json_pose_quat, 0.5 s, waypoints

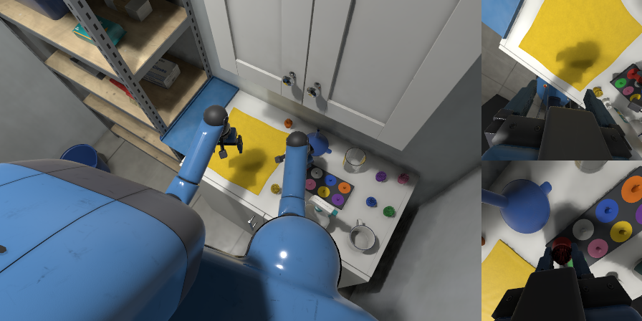R 555 -287 62, 10 -18 -98, -86 -51 0, 36. L 536 12 210, 0 0 -100, 0 -100 0, 94. Base. Camera 27 -199 1246, 40 13 -91, 7 -99 -11
{"right": {"position": [0.555, -0.287, 0.062], "rotation": [0.052, 0.865, -0.491, 0.090], "gripper": 0.036}, "left": {"position": [0.536, 0.012, 0.210], "rotation": [0.000, -1.000, 0.000, 0.000], "gripper": 0.094}, "base": [0.000, 0.000, 0.000]}

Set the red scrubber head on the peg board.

{"right": {"position": [0.556, -0.286, 0.039], "rotation": [0.051, 0.865, -0.490, 0.091], "gripper": 0.026}}
